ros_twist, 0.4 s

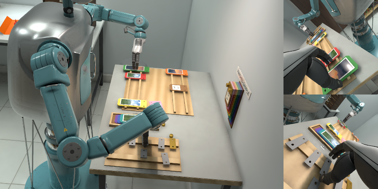R 414 -223 28, 0 2 -100, -8 100 2, 64, tips 15 7 125, 21 86 126, 4 86 125. L 336 344 43, 0 0 -100, -1 100 0, 64, tips 15 -7 125, 21 -86 125, 4 -87 125. Base. Camera 390 -1080 808, 0 83 -56, 100 5 7

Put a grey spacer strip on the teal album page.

right_twist: {linear: {x: 0.000, y: 0.001, z: -0.024}, angular: {x: -0.01, y: -0.01, z: 0.00}}
right_gripper: {position: 0.064}
right_thumb: {thumb_x: 0.000, thumb_y: 0.000, thumb_z: 0.000}
right_index: {index_x: 0.000, index_y: 0.000, index_z: 0.000}
right_middle: {middle_x: 0.000, middle_y: 0.000, middle_z: 0.000}
left_twist: {linear: {x: 0.000, y: 0.000, z: 0.000}, angular: {x: 0.00, y: 0.00, z: 0.00}}
left_gripper: {position: 0.064}
left_thumb: {thumb_x: 0.000, thumb_y: 0.000, thumb_z: 0.000}
left_index: {index_x: 0.000, index_y: 0.000, index_z: 0.000}
left_middle: {middle_x: 0.000, middle_y: 0.000, middle_z: 0.000}
cmd_vel: {linear: {x: 0.000, y: 0.000}, angular: {z: 0.000}}
